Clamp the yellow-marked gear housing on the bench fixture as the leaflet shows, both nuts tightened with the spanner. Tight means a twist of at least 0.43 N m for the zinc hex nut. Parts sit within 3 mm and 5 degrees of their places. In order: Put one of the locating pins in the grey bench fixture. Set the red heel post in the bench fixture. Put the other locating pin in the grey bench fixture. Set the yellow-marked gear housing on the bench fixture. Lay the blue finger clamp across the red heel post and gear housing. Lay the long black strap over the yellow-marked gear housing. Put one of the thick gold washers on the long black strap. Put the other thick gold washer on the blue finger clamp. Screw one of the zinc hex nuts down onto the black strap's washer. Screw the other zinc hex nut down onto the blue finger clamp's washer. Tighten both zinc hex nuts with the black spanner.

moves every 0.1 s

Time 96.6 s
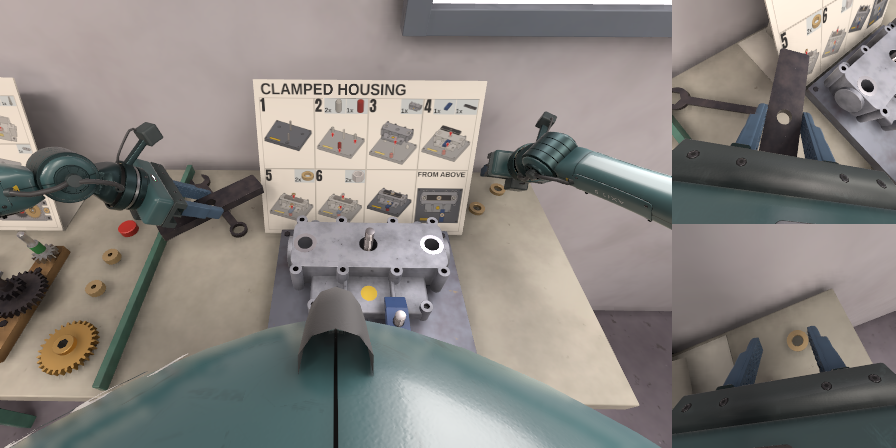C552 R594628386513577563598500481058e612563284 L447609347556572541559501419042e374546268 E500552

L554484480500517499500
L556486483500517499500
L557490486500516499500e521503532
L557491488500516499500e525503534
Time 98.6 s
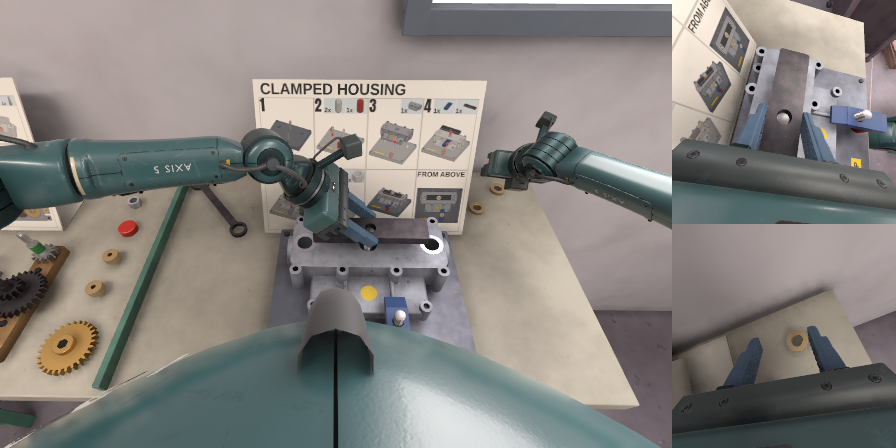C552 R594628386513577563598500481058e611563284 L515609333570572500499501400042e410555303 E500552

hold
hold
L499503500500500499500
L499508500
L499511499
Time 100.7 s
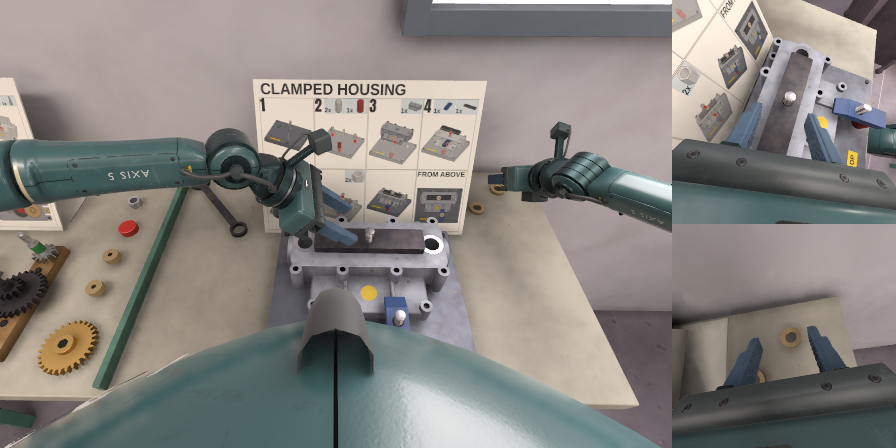C552 R596628382497570571600500504058e618561277 L503605334569571512517501401055e399551298 E500552

L458493504500478500500
L457494503500478499500
L456494504500478499500
L456494504499478500500
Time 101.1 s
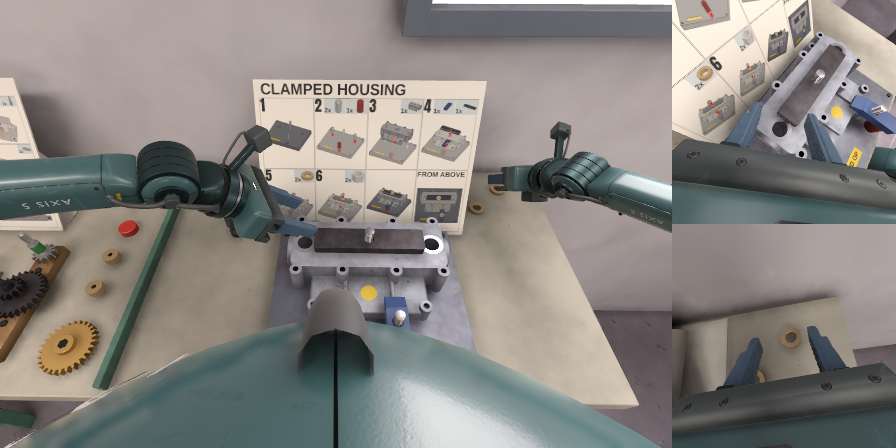C552 R596628382497570571600500504058e618561277 L485602336562570534547501412055e385548285 E500552

L457494504499478500500e476496470
L456494504500478500500
L455494504500478500500
L454494503500477500500
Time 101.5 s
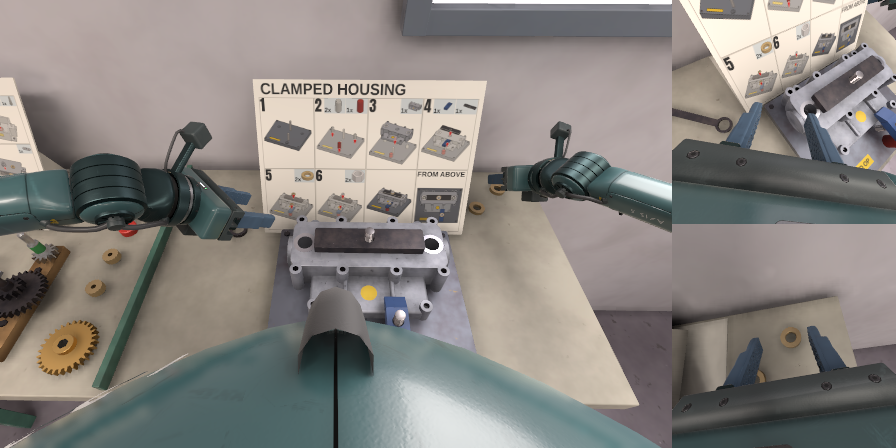C552 R596628382498570571600500504058e618561277 L466600337549570552573500431055e375547272 E500552

L455494503500478500500
L455493503500478500500
L454493503500478500500
L454494502500478500500
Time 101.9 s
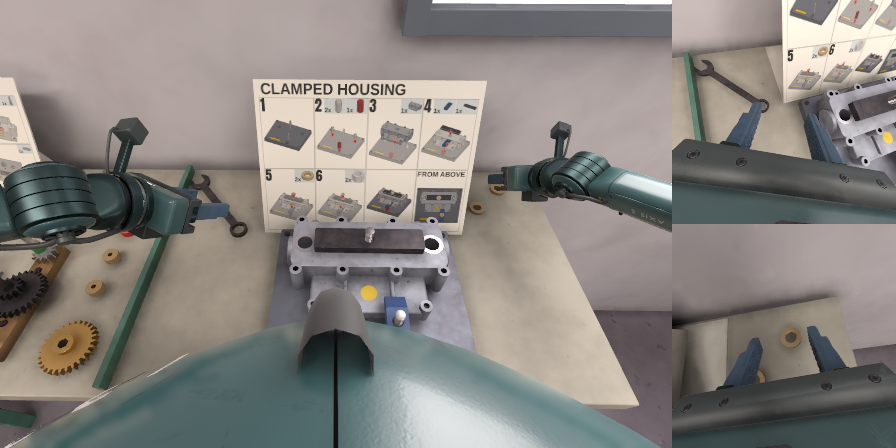C552 R596628382498570571600500504058e618561277 L446597338530570565591500458055e370545260 E500552

L455494502500478500500
L458495501500480500500
L467496501500484500500
L476497501500489500500
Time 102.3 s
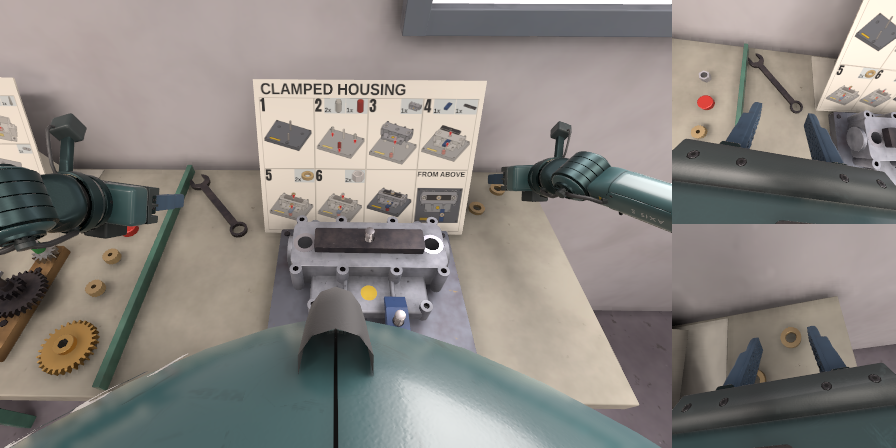C552 R596628382498570571600500504058e618561277 L429595339511570570599499486055e367542252 E500552

L488498500500494500500
L496500500
hold
hold
hold
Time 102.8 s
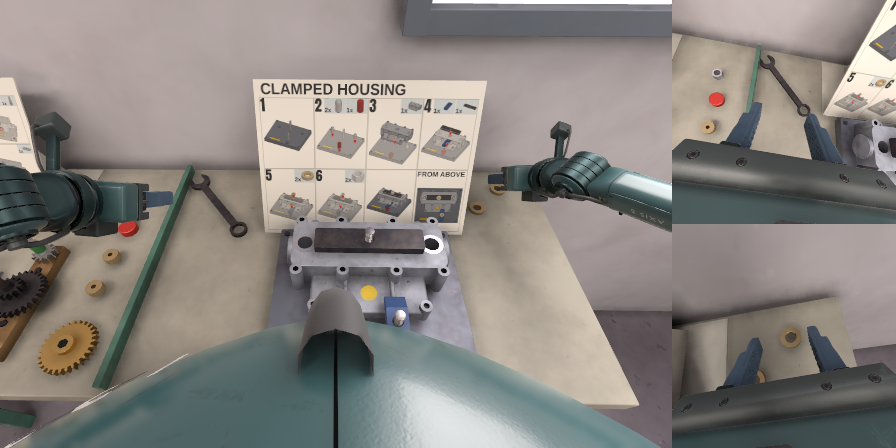C552 R596628382498570571600500504058e618561277 L426594339507570571600499491055e367542251 E500552

hold
R502507505
R503515510500499500500
R503520512
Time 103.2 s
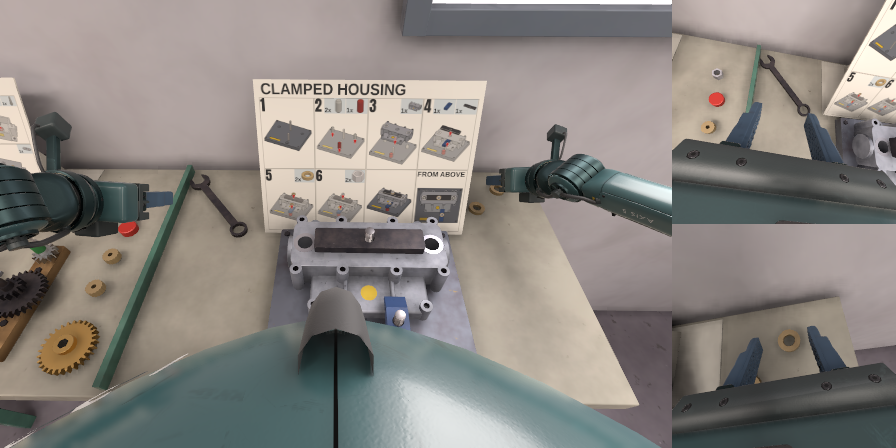C552 R597632385497570571600500504058e616562279 L426594339507570571600499491055e367542251 E500552

R502520510
R501518507e488505511
R501515504
R500508503
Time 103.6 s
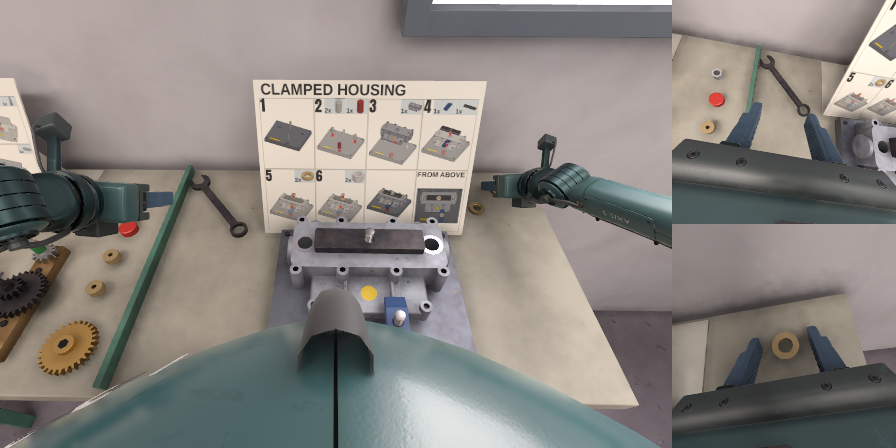C552 R598639388497570571600500505058e611565284 L426594339507570571600499491055e367542251 E500552

hold
R500500500
hold
R500500500500500500460
R500500500500500500460
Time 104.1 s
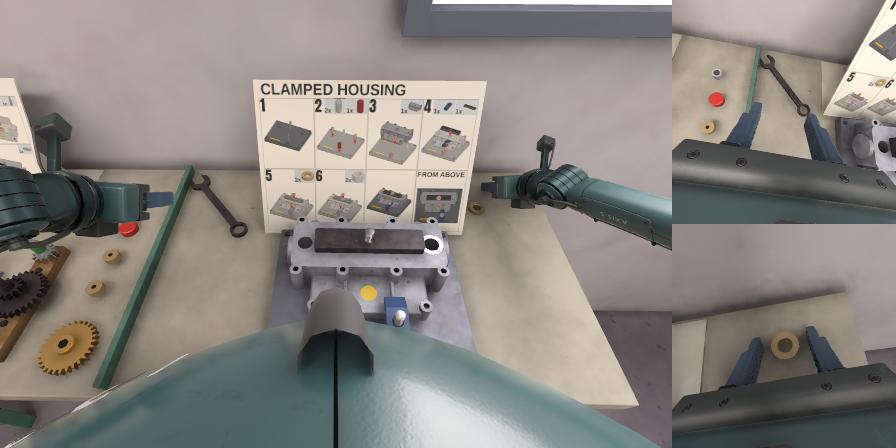C552 R598640388497570571600500504051e611566284 L426594339507570571600499491055e367542251 E500552

R500500500500500500460
R500500500500500500460
R500500500500500500463
hold
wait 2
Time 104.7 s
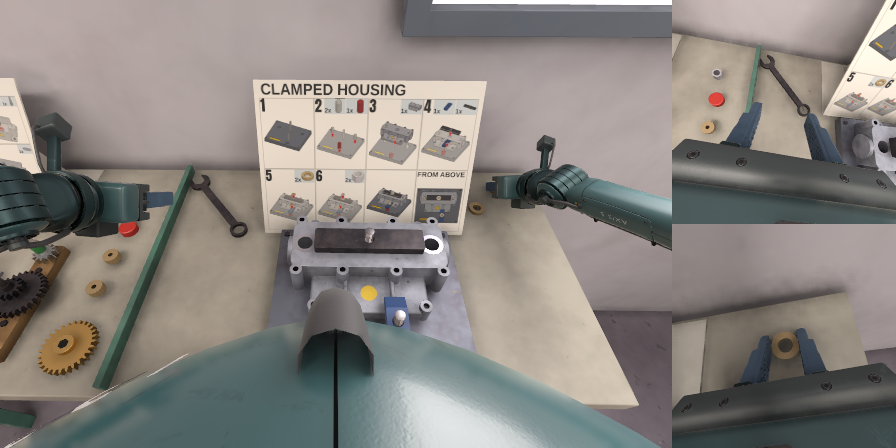C552 R598640388497570571600500504033e611566284 L426594339507570571600499491055e367542251 E500552

R499489499
R497477496500498500500
R489471484500494500500
R479473471500489500500
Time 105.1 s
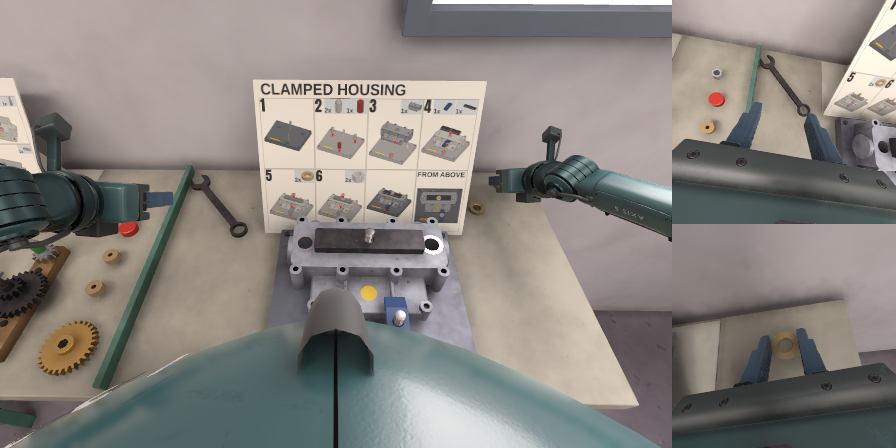C552 R596632385494570571600500508033e615562280 L426594339507570571600499491055e367542251 E500552

R473476462500485500500
R470478459500483500500
R467479457500483501500
R466480459500484501500
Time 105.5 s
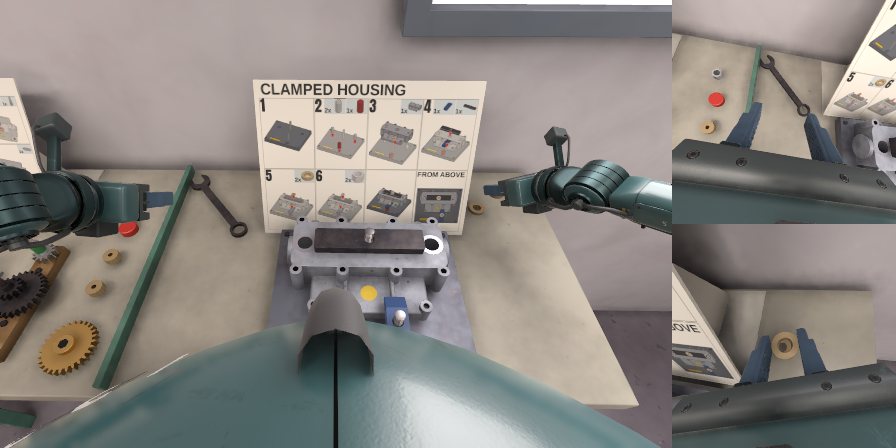C552 R583622368479570568595499530033e625555269 L426594339507570571600499491055e367542251 E500552

R461482465500485500500e509487488
R455484471500486500500
R451486475499488500500
R450486476499489500500
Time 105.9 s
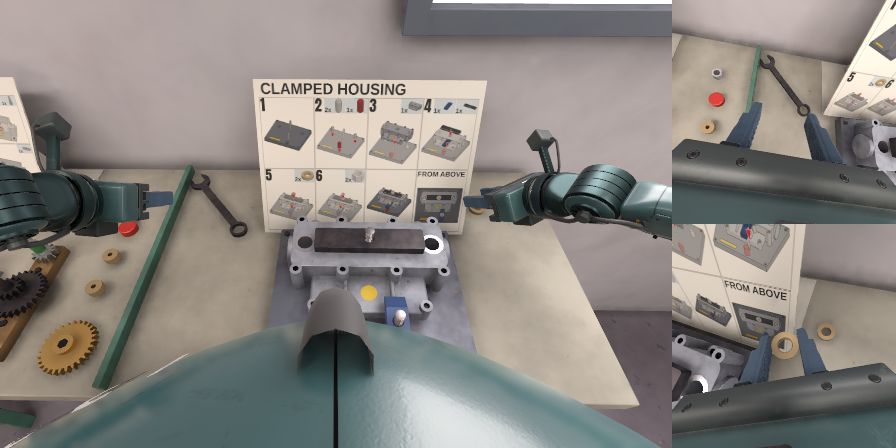C552 R565615355466570562588499548033e627551266 L426594339507570571600499491055e367542251 E500552

R451486476500489500500
R452486477500488500500
R451486477500488500500e493500514
R451485477500489501500
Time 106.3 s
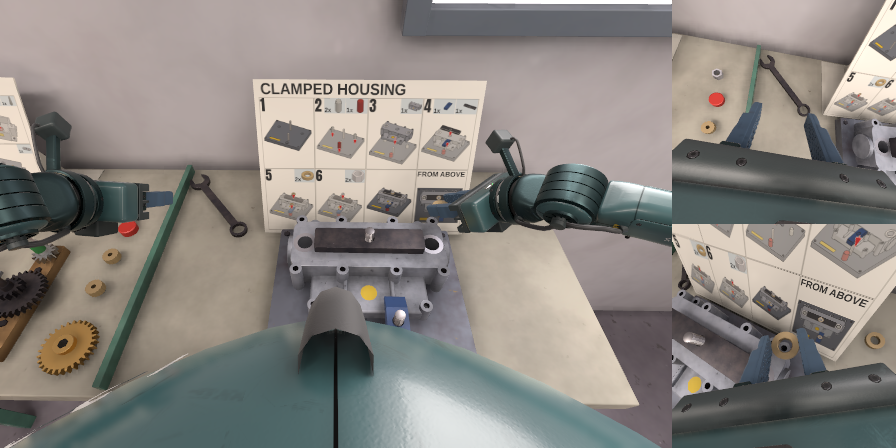C552 R544609346456571556578499562033e625553270 L426594339507570571600499491055e367542251 E500552

R451485476500489501500
R452486476500489500500
R453486477500489500500
R457489480500490500500e483504523
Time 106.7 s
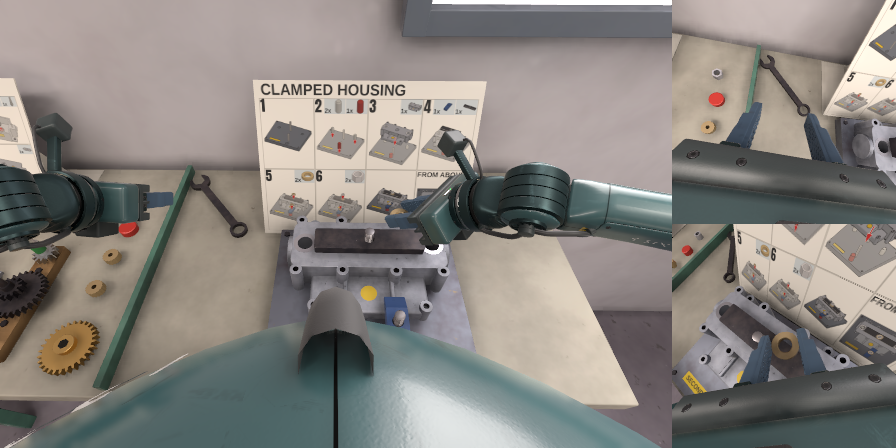C552 R524603336448570548567499574033e620555278 L426595339507570571600499491055e367542251 E500552

R467499487500493500500
R480508495500496500500
R491509499
hold
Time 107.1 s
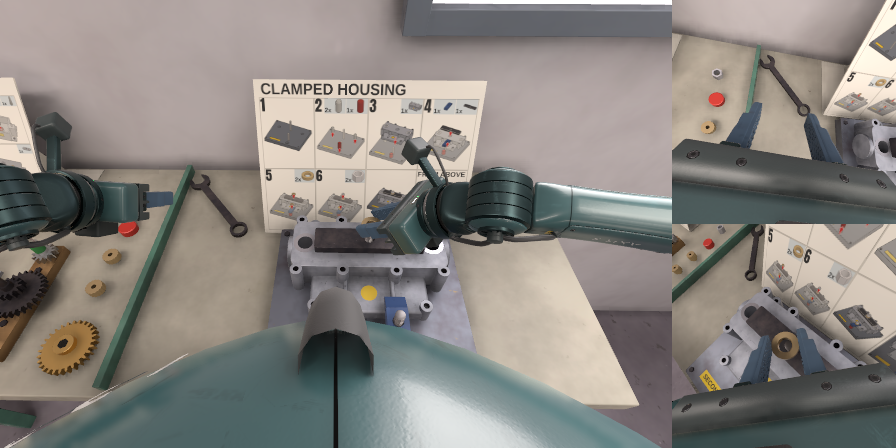C552 R514604332445570544562499579033e615558284 L426594339507570571600499491055e367542251 E500552

hold
hold
hold
R500505503
R500511505
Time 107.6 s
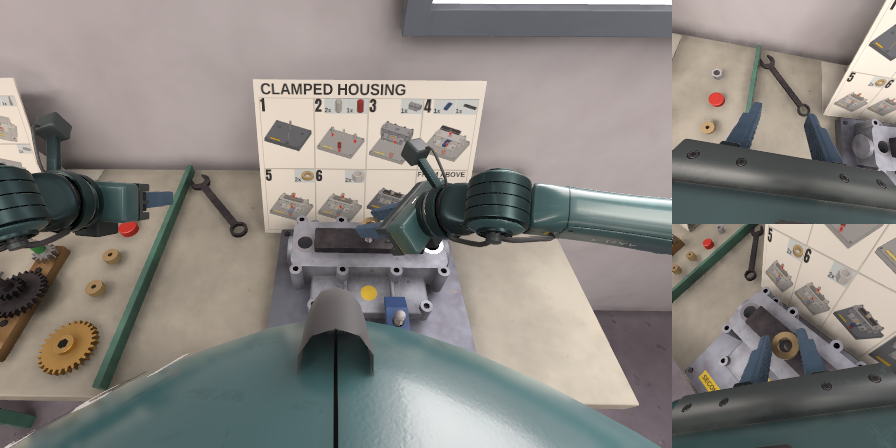C552 R514605333445570544562499578033e614558284 L426594339507570571600499491055e367542251 E500552

R500515504
R500515502
R500514500
R500513499
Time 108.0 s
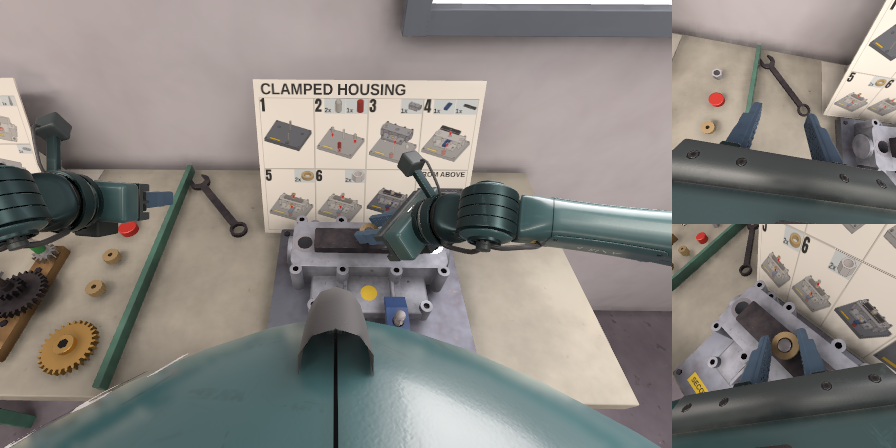C552 R514611334445570544562499579033e613561283 L426594339507570571600499491055e367542251 E500552

R500507500
hold
R501500500
hold
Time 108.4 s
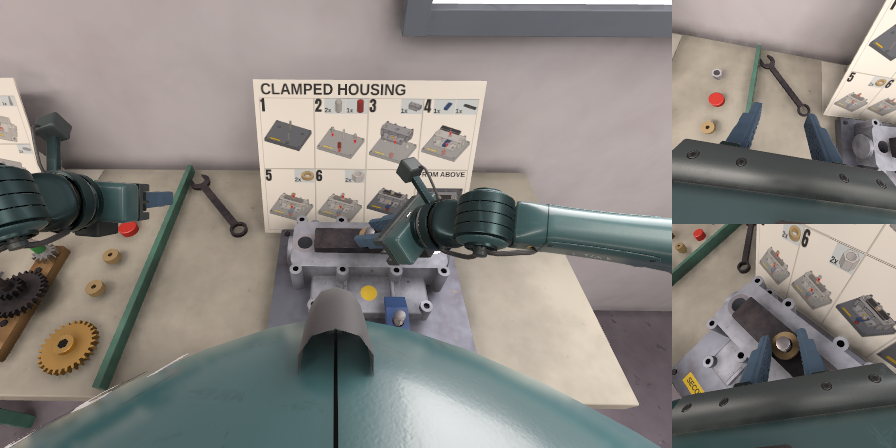C552 R514613334445570544562499579033e613562283 L426594339507570571600499491055e367542251 E500552

R500500500500500500525
hold
hold
hold
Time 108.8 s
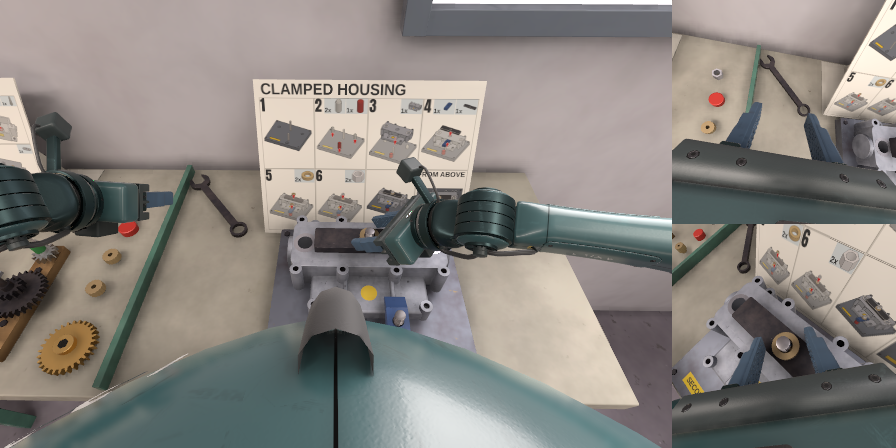C552 R514613334445570544562499579055e613562283 L426594339507570571600499491055e367542251 E500552

hold
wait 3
R500499499
R502491499
R504480499e505487500
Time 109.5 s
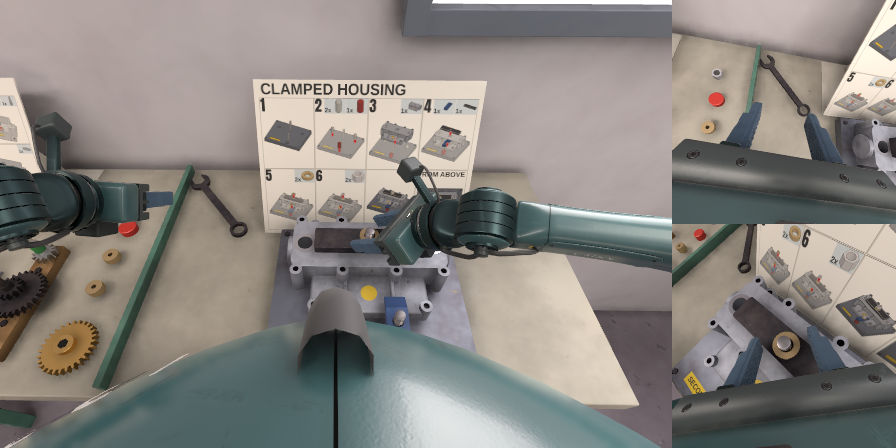C552 R514612333445570544562499579058e614562283 L426594339507570571600499491055e367542251 E500552

R505471504500503500500e505484502
R506467510500507500500e502483505
R507471521500511500500e497488508
R507476530500514500500
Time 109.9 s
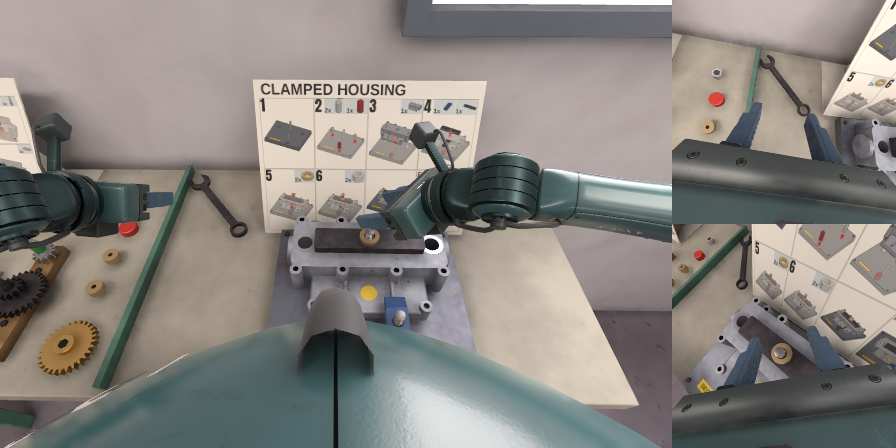C552 R517599338449570549569499572058e615555285 L426594339507570571600499491055e367542251 E500552

R506480532500516500500
R506482530500515500500
R505485524500512500500
R504490516500508500500
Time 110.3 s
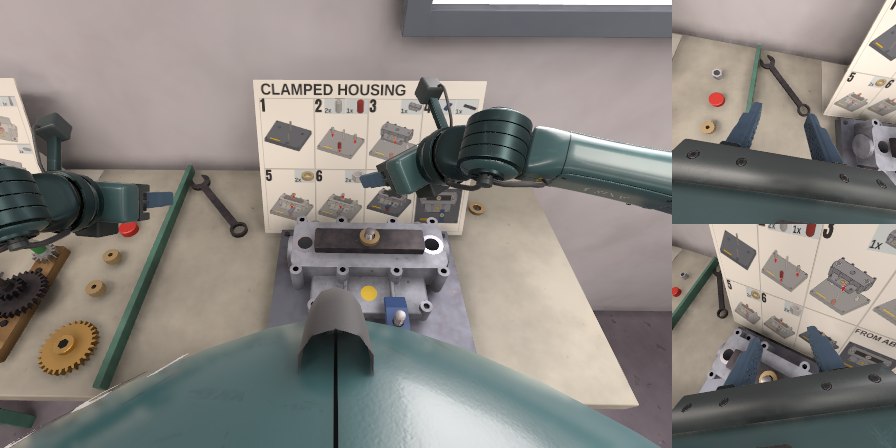C552 R519592350460571559582500557058e610554289 L426594339507570571600499491055e367542251 E500552

R502495508500504500500
hold
hold
hold
B500500496
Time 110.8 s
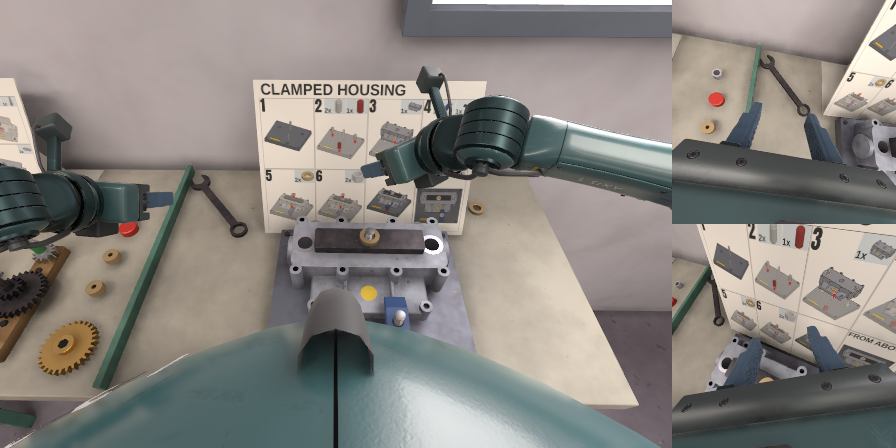C552 R520591352462571560584500554058e609554290 L426594339507570571600499491055e367542251 E500552

B500500485
B500500468
B501501452
B501502440
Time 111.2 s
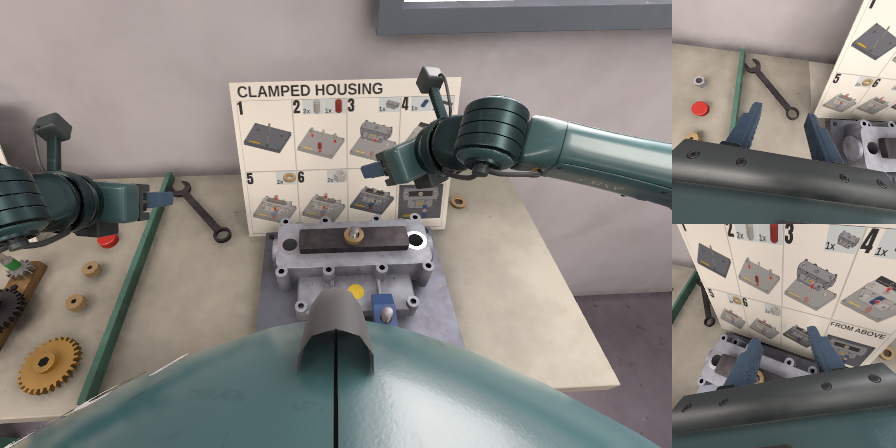C552 R520591352462571560584500554058e611554288 L426594339507570571600499491055e368542254 E500552

B501502433
B501501429
B501501432
B500501438
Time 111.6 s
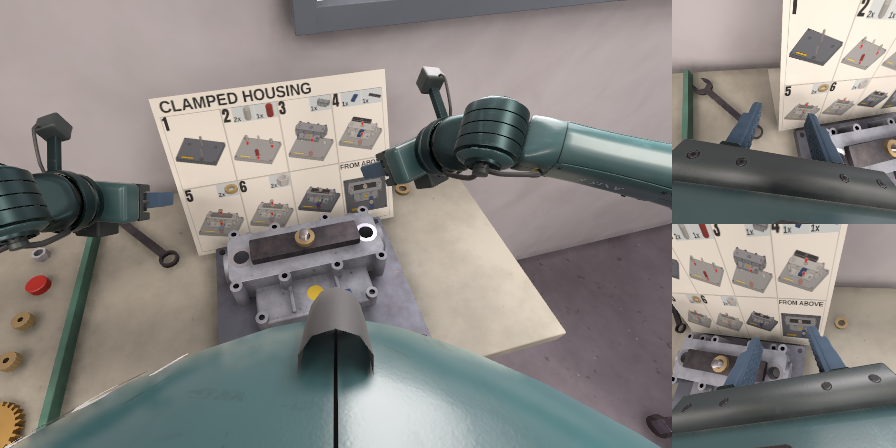C552 R520591352462571560584500554058e609554290 L426594339507570571600499491055e367542251 E500552

B500501448
B500501462
B500501478
hold
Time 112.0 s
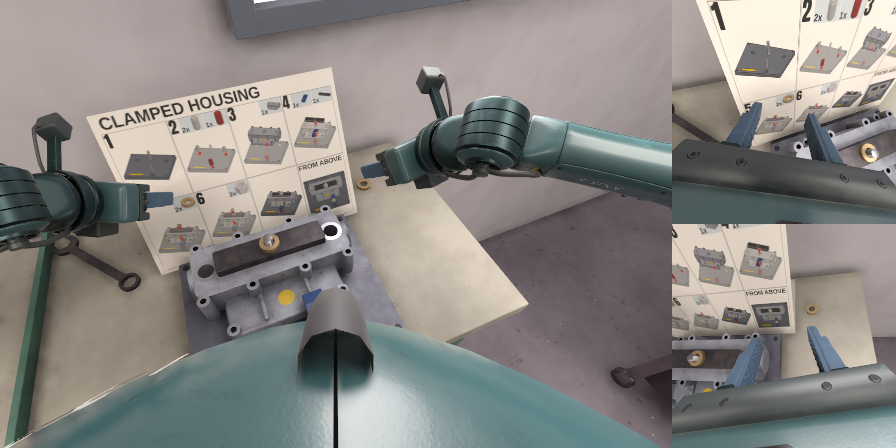C552 R520591352462571560584500554058e609554290 L426594339507570571600500491055e367542251 E500552

hold
hold
hold
hold
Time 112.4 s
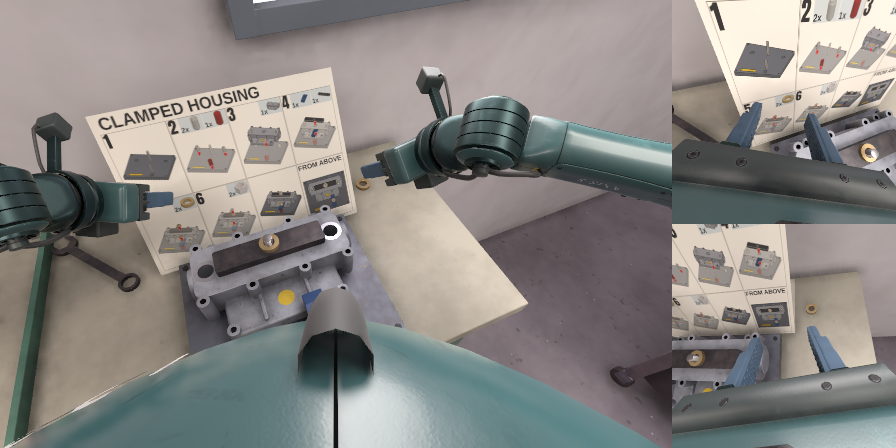C552 R520591352462571560584500554058e610554290 L426594339507570571600499491055e367542251 E500552

E507500
E529500
E562500
E594500
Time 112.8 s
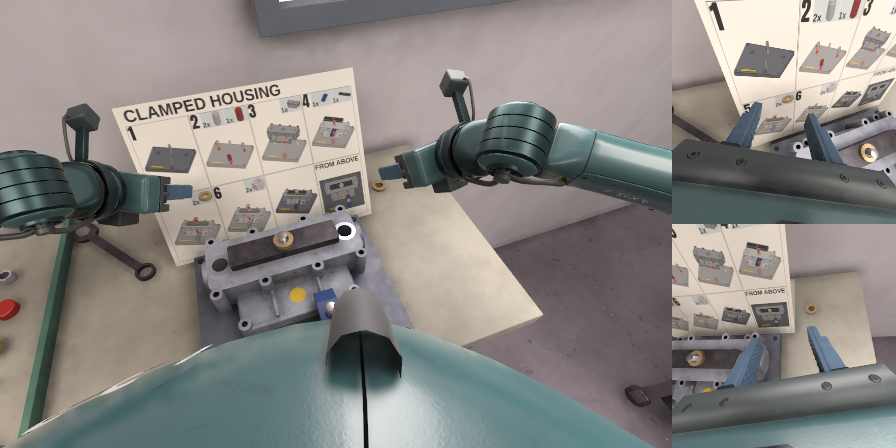C552 R532591350468571563589500545058e615554279 L437594345514570570598499481055e370542264 E506552

E613500
E613500
E594500
E560500
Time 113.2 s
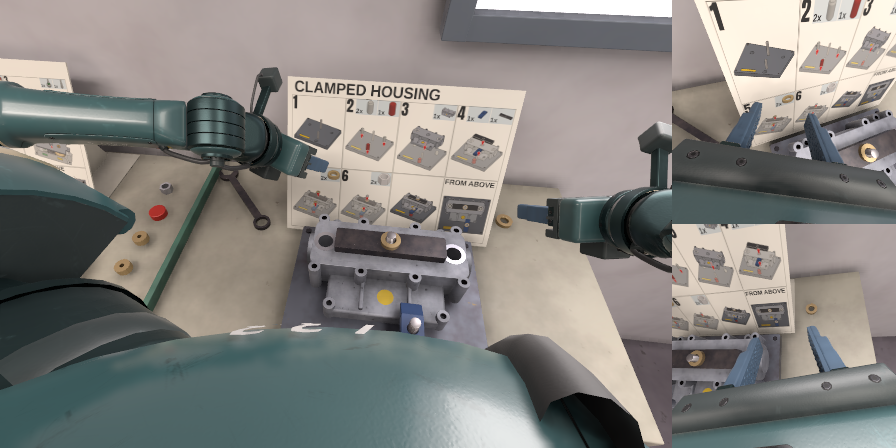C552 R581591323500571571600500501058e625554223 L495594362544570556579499439055e398542318 E532552

hold
hold
hold
hold
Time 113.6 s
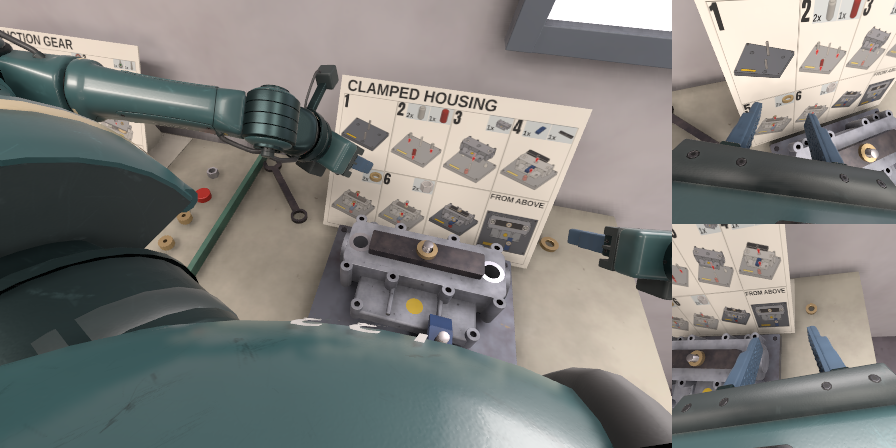C552 R591591314507571570600500490058e623554210 L509594361549570552573499431055e408542329 E538552

hold
hold
R507508504 L488502498500503502493
R514517509 L475504496499506504500
R521527514 L460507494498509506500
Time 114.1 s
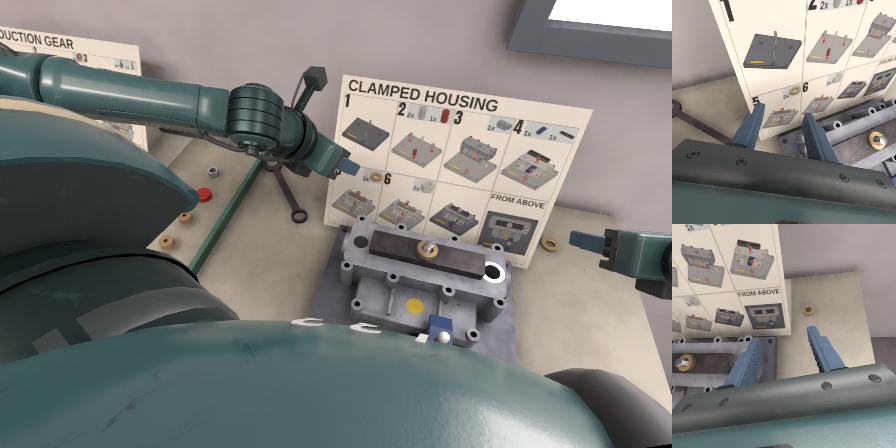C552 R595595317507571571600500490058e623555210 L502596360549572548569502427048e404540325 E538552

R527533518 L451508493497511507500
R531536520500499500500 L446509493497512508500
R531537521 L445509492498513508500
R525537525e492510520 L445510492498513508500
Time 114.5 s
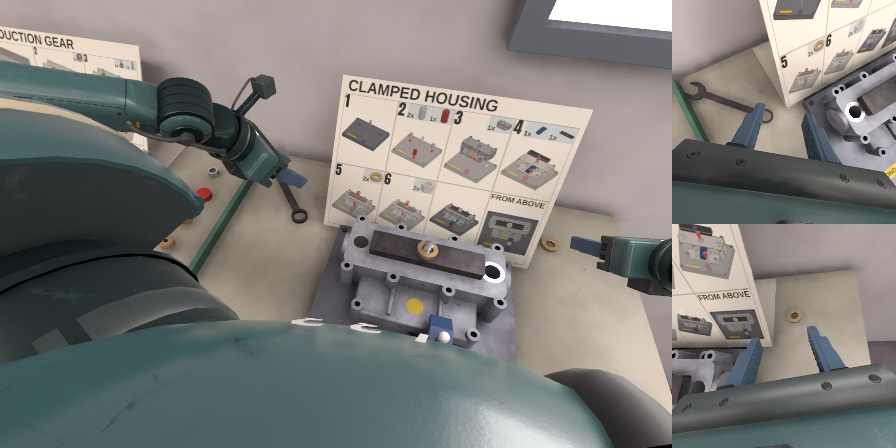C552 R608611325507571570600500491058e621560214 L479599357548579537554506416048e391530308 E538552

R519537529 L444509492497513508500e486473464
R511534534 L444509493497513508500e490478468
R504532536 L444509492498513508500e492484469
R500524530 L444509492498513509500e493491472
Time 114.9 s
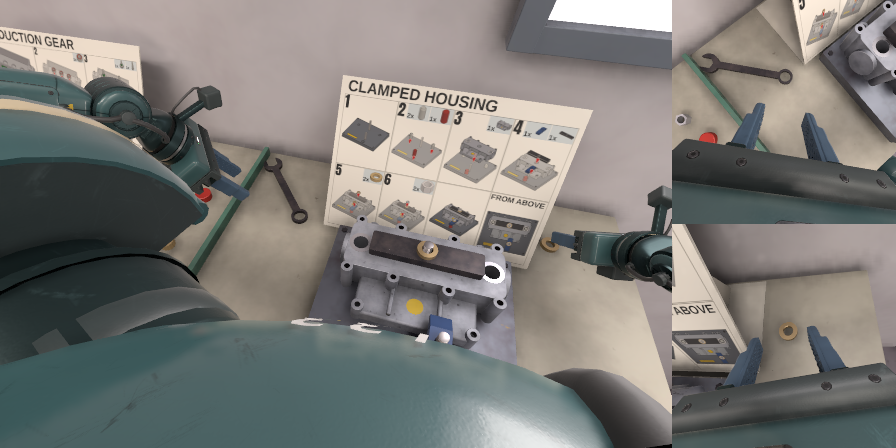C552 R612625339506571570600500491058e615565227 L455603354544586526538509408048e386520293 E538552

R499517521 L444509491497514509500
R500508511 L444508491497514508500
L444509492498513508500
L444509493498513508500
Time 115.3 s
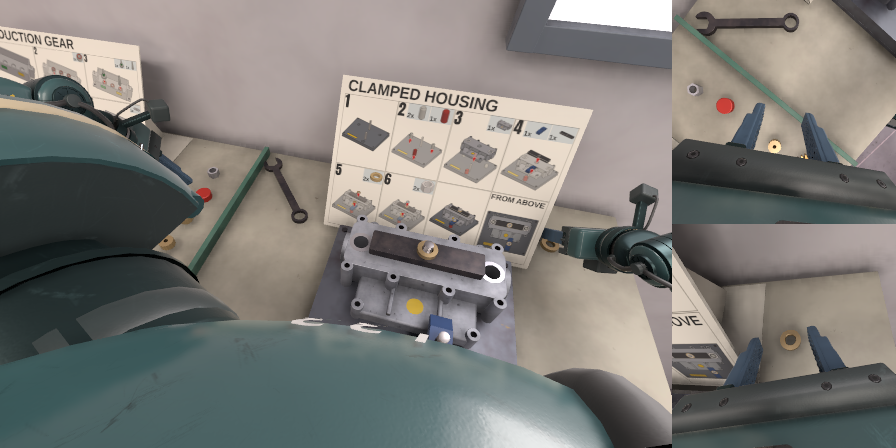C552 R612628343507571570600500491058e611567233 L431607350537591516519509402048e384519284 E538552

L444508493497513508500
R500500500 L443508493497513509500e498504492
L443508493498513509500
L443509493498513508500
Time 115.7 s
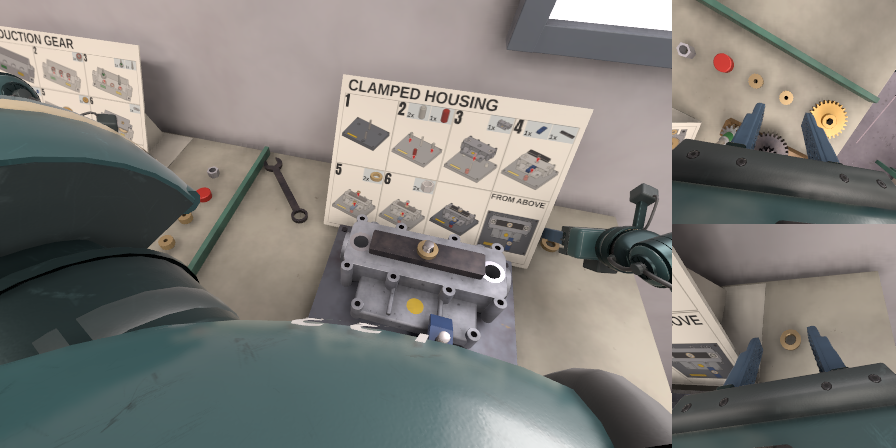C552 R612628343507571570600500491058e611567233 L406610347528596506500506400048e383520280 E538552

L444509493498513508500
L443508493498513509500
L443508493498513509500
L443509493498513508500e499508504
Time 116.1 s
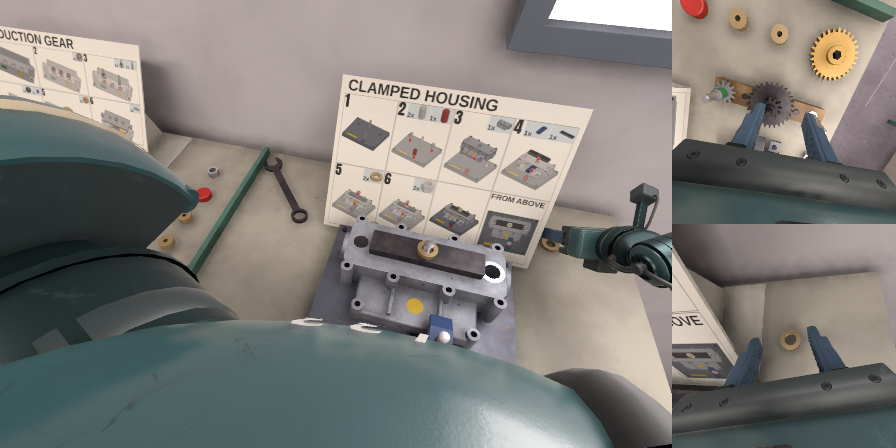C552 R612628343507571571600500491058e611567233 L382614344517599499480502402048e383521281 E538552

L445512491499512508500e499509502
L450519484501511507500e498510497
L456525478502510506500e497513493
L460528475502509506500
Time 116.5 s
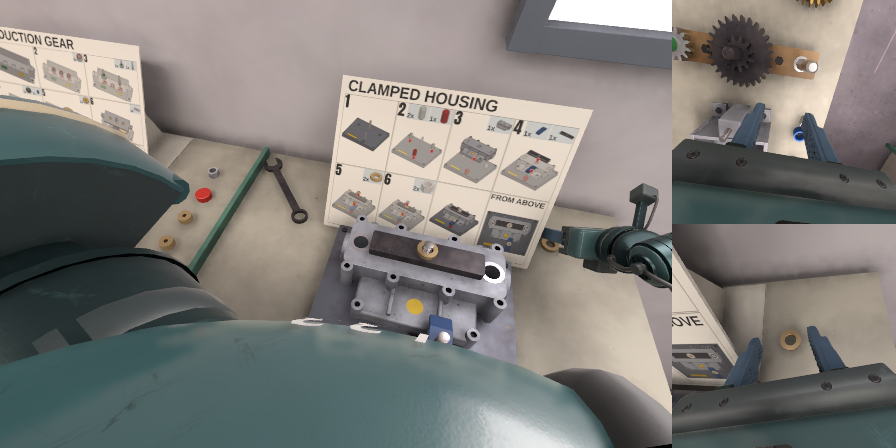C552 R612628343507571571600500491058e611567233 L362623337507600498465501406048e382526280 E538552

L464527476502508505500
L471522480502506504500
L480515486502505503500
L490507492
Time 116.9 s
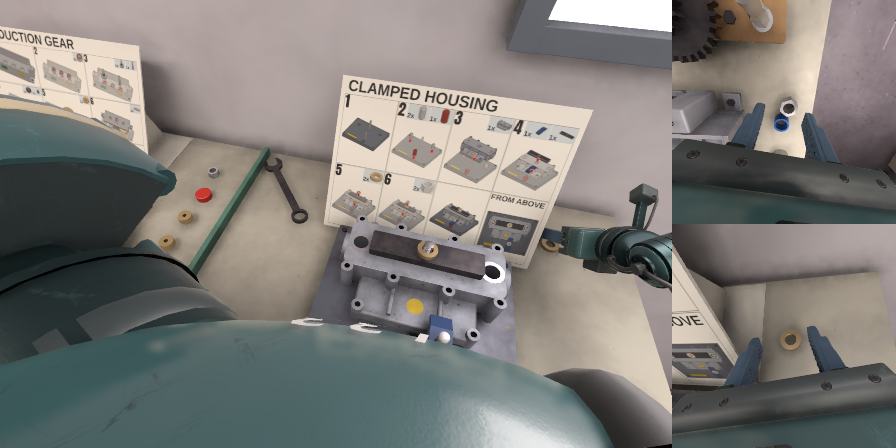C552 R612628343507571571600500491058e611567233 L351632329502600501457501410048e381532277 E538552

hold
L500500500
hold
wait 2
R502508504
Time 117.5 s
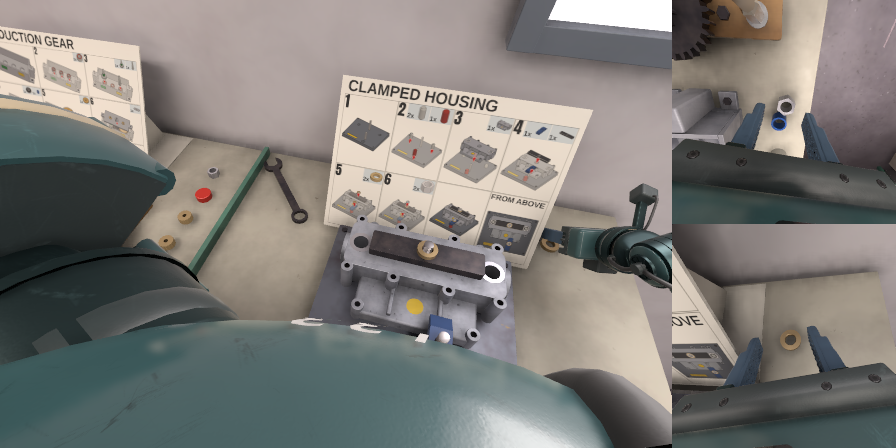C552 R612628343507571571600500491058e611567233 L351632329501600501457501410048e381532277 E538552

R503516508
R503521509
R503520508
R502519506500500501500
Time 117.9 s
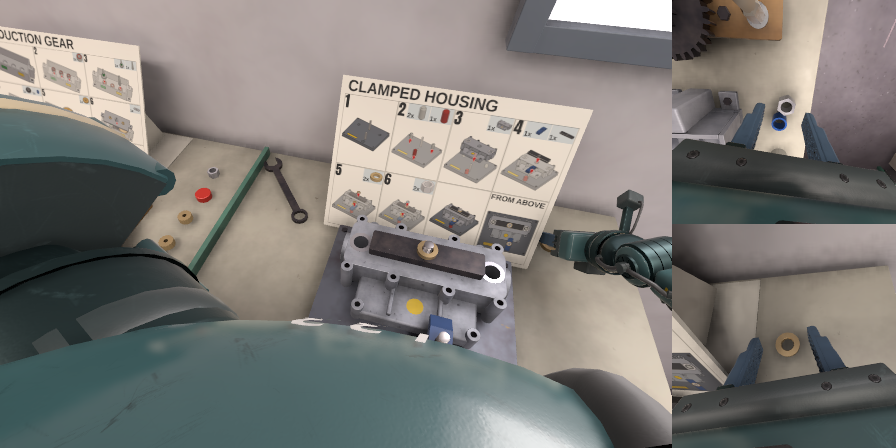C552 R613636347507571570600500491058e606570238 L351632329501600501457501410048e381532277 E538552

R501516504
R500509502
hold
hold
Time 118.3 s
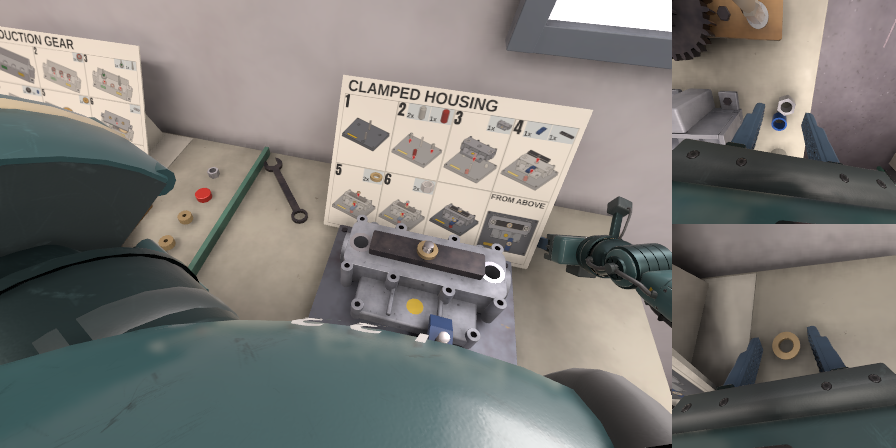C552 R613640348506571571600500491058e604572240 L351632329501600501457501410048e381532277 E538552

hold
R501500500500500500460
R501500500500500500460
R500500500500500500460
R500500500500500500460
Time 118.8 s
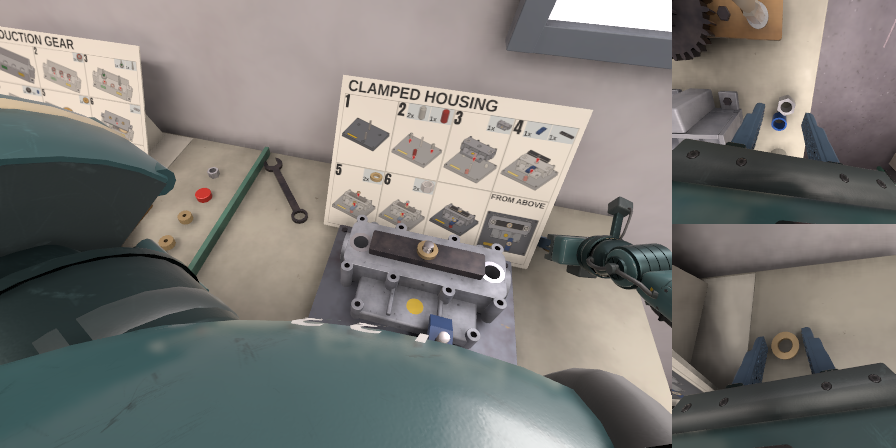C552 R613640348506571570600501491040e604572240 L351632329501600501457501410048e381532277 E538552

R500500500500500500460
hold
hold
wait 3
R500489499
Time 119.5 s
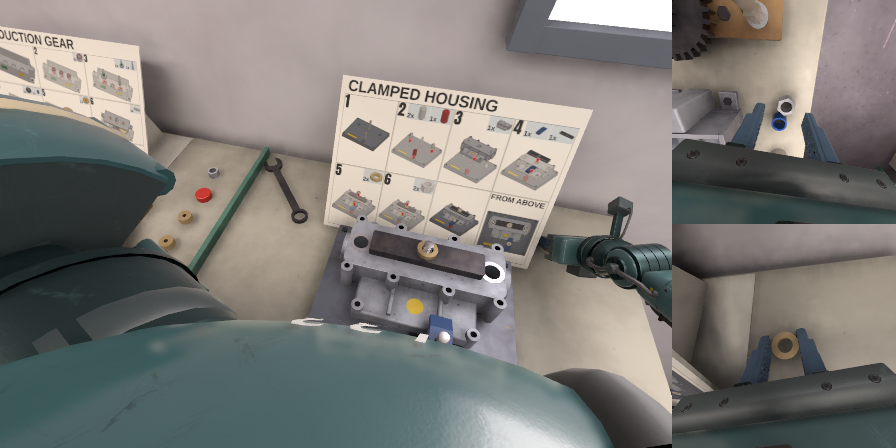C552 R613640348506571570600501491033e604572240 L351632329502600501457501410048e381532277 E538552

R499478496500498500500
R495469486500494500500
R491467473500489500500
R487468463500486500500e529480461 L500500500
